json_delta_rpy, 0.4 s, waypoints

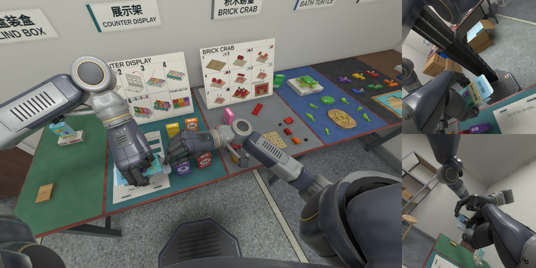R 313 44 211, -19 84 -51, -12 50 86, 4, tips 15 33 124, 16 60 125, 6 44 74, -10 40 66, -21 39 59. L 295 120 233, 0 -9 -100, 97 23 -3, 51, tips 15 -13 124, 23 -80 125, 7 -80 126, -10 -43 56, -22 -42 51. Base. Camera 106 -12 614, 58 -10 -81, -16 -99 0

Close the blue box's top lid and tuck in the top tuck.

{"right": {"position": {"x": 4.5, "y": -17.7, "z": -0.6}, "rotation": {"roll": 1.6, "pitch": 0.5, "yaw": 0.1}, "thumb": {"thumb_x": -0.7, "thumb_y": -0.5, "thumb_z": 0.0}, "index": {"index_x": -0.3, "index_y": 0.5, "index_z": 0.0}, "middle": {"middle_x": -0.1, "middle_y": -0.2, "middle_z": -0.8}, "ring": {"ring_x": 0.1, "ring_y": -0.6, "ring_z": -0.5}, "little": {"little_x": 0.2, "little_y": 0.0, "little_z": -0.2}}, "left": {"position": {"x": -0.1, "y": 0.1, "z": 0.0}, "rotation": {"roll": 0.1, "pitch": 0.0, "yaw": 0.0}, "grip": 0.37, "thumb": {"thumb_x": 1.0, "thumb_y": -16.0, "thumb_z": -2.1}, "index": {"index_x": -1.5, "index_y": 8.2, "index_z": -0.9}, "middle": {"middle_x": -0.3, "middle_y": 6.7, "middle_z": -1.3}, "ring": {"ring_x": -0.3, "ring_y": 0.5, "ring_z": 0.1}, "little": {"little_x": 0.4, "little_y": 0.0, "little_z": 0.1}}}
